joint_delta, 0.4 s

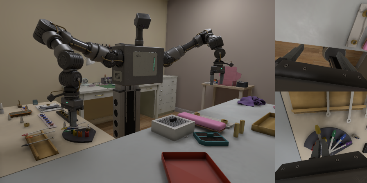R joints -18 111 -11 117 -54 5 15, 327 -564 72, 0 0 -100, -96 -27 0, 6. L joints -35 129 34 119 -67 23 146, 433 419 212, 0 0 -100, 0 -100 0, 110. Torso joints 669. Base. Camera 1108 -757 365, -80 57 -18, 58 82 2

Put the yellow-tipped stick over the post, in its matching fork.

R490484498561502448523494 B500500500
